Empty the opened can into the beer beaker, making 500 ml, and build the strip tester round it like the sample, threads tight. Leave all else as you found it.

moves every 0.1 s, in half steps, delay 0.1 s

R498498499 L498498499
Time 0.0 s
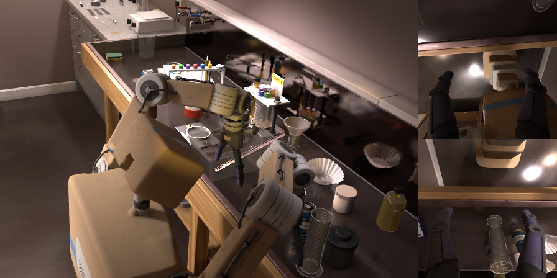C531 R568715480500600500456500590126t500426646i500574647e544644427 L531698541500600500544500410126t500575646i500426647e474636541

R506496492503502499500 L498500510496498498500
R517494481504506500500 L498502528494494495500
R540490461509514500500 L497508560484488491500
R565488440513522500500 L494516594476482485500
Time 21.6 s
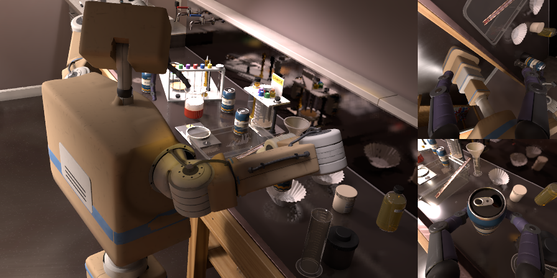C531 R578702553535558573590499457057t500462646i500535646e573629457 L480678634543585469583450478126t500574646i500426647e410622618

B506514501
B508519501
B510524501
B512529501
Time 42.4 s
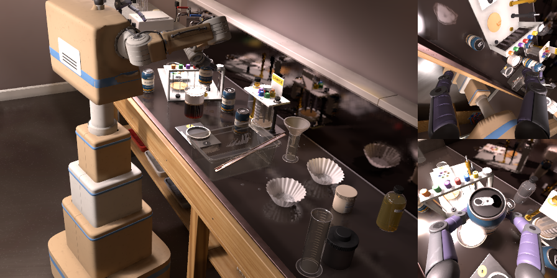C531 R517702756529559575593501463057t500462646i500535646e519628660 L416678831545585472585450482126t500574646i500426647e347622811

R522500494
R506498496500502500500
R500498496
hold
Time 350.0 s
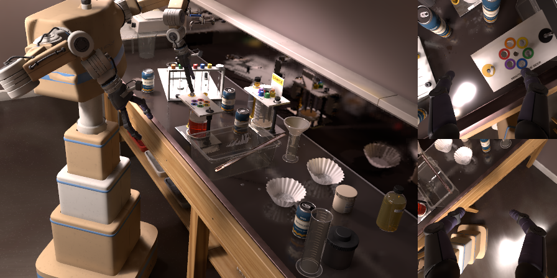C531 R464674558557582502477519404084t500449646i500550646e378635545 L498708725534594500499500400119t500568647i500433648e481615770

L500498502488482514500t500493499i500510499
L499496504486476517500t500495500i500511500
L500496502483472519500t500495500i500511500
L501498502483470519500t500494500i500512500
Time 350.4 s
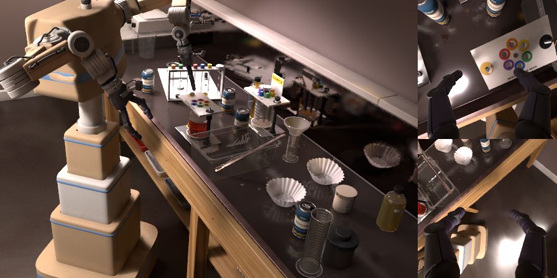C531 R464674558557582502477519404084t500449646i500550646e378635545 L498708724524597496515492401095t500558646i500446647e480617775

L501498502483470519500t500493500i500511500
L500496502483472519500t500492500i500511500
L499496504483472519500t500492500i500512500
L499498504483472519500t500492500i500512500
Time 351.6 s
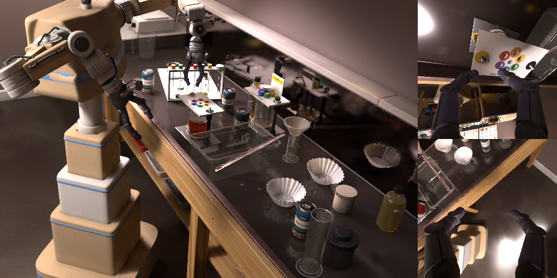C531 R464674558557582502477518404084t500449646i500550646e378635545 L499708724495594465576481438036t500529646i500477646e474627793

L499498504483472519500e487512521
L500498502483472519500
L498498501483470519500
L498498501483470519500
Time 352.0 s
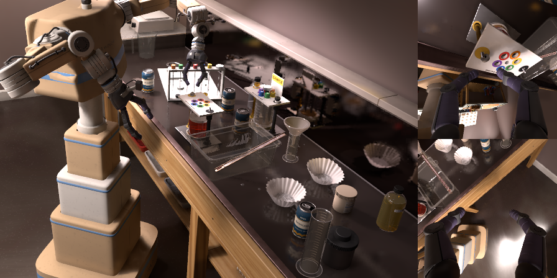C531 R464674558557582502477518404084t500449646i500550646e378635545 L499708724491588453589486457034t500526646i500476647e471630798

L499498504483470519500
L499500504483472519500
L498502501483472519500
L498510501486478515500
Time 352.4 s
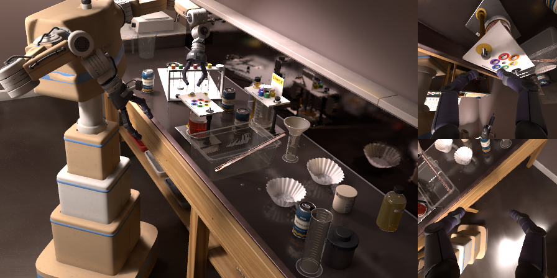C531 R464674559557582502477518404084t500449646i500550646e378635545 L499708724491580441598495479034t500526646i500476647e467635803

L498522501492488508500
L498524501
L498516501
L498506501
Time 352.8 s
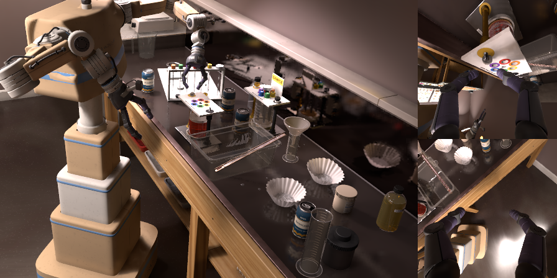C531 R464674559557582502477518404084t500449646i500550646e378635545 L499712724491576436599500487034t500526646i500476647e466639805

hold
hold
L498502500
L496506499
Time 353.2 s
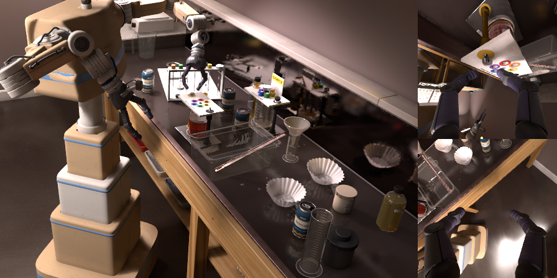C531 R464674559557582502477518404084t500449646i500550646e378635545 L499713724491576436599500487034t500526646i500476647e466639805

L496510499
L496514499
L496518499
L496520499500498500500
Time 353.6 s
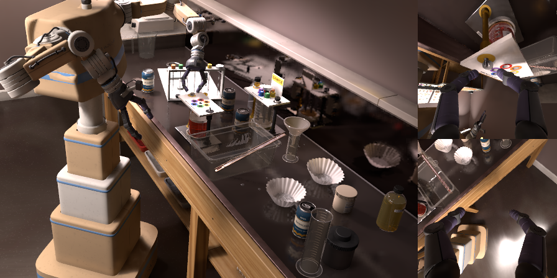C531 R464674559557582502477518404084t500449646i500550646e378635545 L499717723491576436599500487034t500526646i500476647e466641804

L498516500
L500512502
L498506501
L498502501
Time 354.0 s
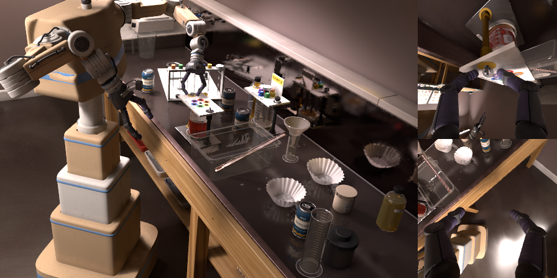C531 R464674559557582502477518404084t500449646i500550646e378635545 L499720723492576436599500488034t500526646i500476647e467642804

hold
hold
hold
Lt500495500i500505500
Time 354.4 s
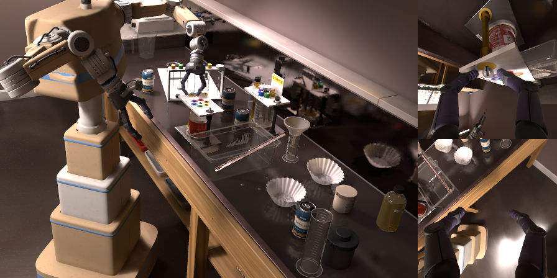C531 R464674558557582502477518404084t500449646i500550646e378635545 L499720723492576436599500488034t500526646i500476647e467642804

hold
Lt500494500i500506500
Lt500494500i500506500
Lt500494500i500506500
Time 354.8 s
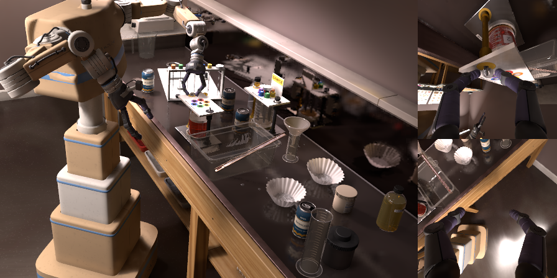C531 R464674559557582502477518404084t500449646i500550646e378635545 L499720723492576436599500488025t500522646i500480647e467642804

Lt500494500i500506500
Lt500494500i500506500
Lt500497498i500504498
Lt500493497i500510496
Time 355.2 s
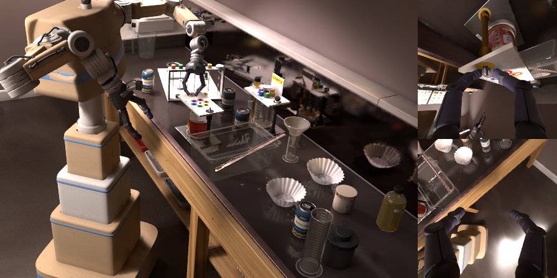C531 R464674559557582502477518404084t500449646i500550646e378635545 L499719723492576436599500488017t500518647i500484648e467642804

Lt500490495i500515493
Lt500489496i500515494
Li500515494
hold
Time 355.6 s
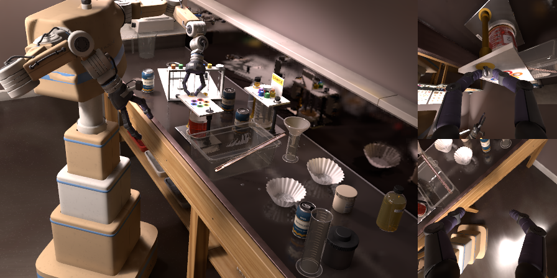C531 R464674558557582502477518404084t500449646i500550646e378635545 L499720723492576436599500488015t500517646i500485646e467642804

hold
L498498501
L498492501
L496478499
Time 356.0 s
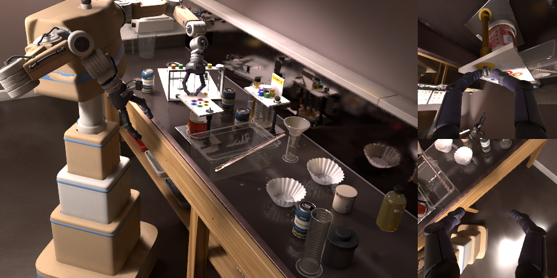C531 R464674558557582502477518404084t500449646i500550646e378635545 L499720723492576436599500488015t500517646i500485646e467642804

L496462499500498502500t500493497i500510496
L498454500501488513500t500495499i500507498
L499456498504476528500
L499472498505466538500
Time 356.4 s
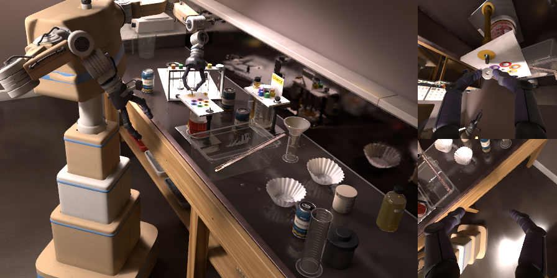C531 R464674559557582502477518404084t500449646i500550646e378635545 L498712723491576436600506494016t500517646i500485647e466640805

L498488500506460545500t500494498i500508497
L498494501507458547500i500510496e512498486
L498496501507456547500t500492497i500512496
L498496501509456547500i500513495
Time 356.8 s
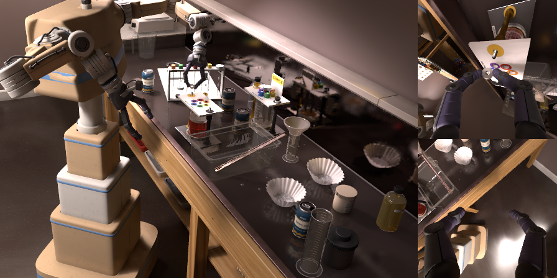C531 R464674559557582502477518404084t500449646i500550646e378635545 L498710723485575436590537523016t500517646i500485647e467639803

L498496501509458547500t500490496i500514494
L498496500510458546500i500515494
L498498500512458546500t500490496
L498496501512458546500
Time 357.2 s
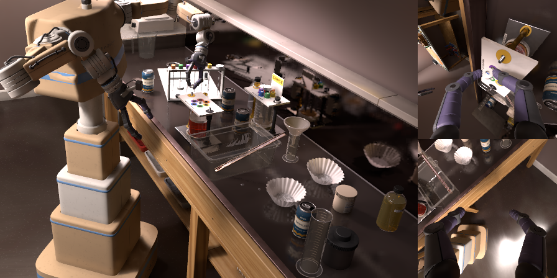C531 R464674559557582502477518404084t500449646i500550646e378635545 L498709722479574436556563554015t500517646i500485646e470640801

L498496501514458546500
L496496501513458548500
L498496500514458546500e513500487
L498496500515458547500
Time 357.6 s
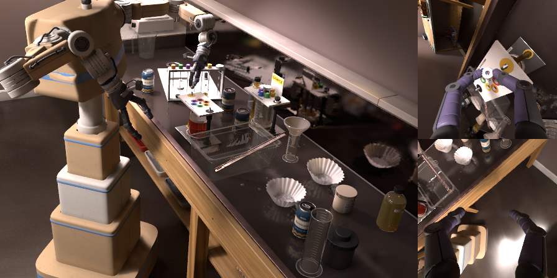C531 R464674559557582502477518404084t500449646i500550646e378635545 L498709722473572436512569572015t500517646i500485646e471641799

L496496501515460547500
L496498501515460547500
L498496501518460545500
L498496501520460546500t500491497i500514495
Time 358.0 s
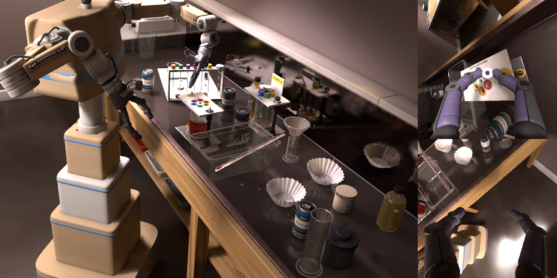C531 R464674559557582502477518404084t500449646i500550646e378635545 L498709722468570435467556576015t500517646i500485646e473643797

L496496501518460545500t500490496i500515494
L496496501518460545500
L498496501519460548500t500491497i500514495
L498496501519460548500t500490496i500515494
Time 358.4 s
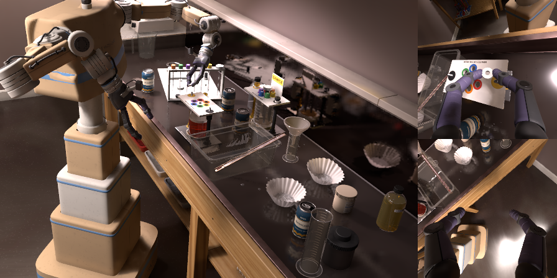C531 R464674559557582502477518404084t500449646i500550646e378635545 L497708722464567435431528567015t500516646i500485647e475644794

L498498500520464544500
L496508499514472534500
L496516501509482521500t500492497i500513495
L495514503504492509500t500493497i500512495
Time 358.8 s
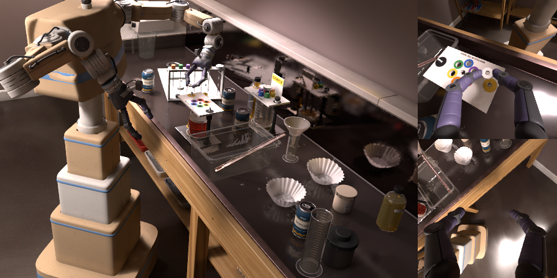C531 R464674558557582502477518404084t500449646i500550646e378635545 L497710722461564434415503553015t500516646i500485647e476646792

L496508501t500496499i500507498
hold
L498500501
hold
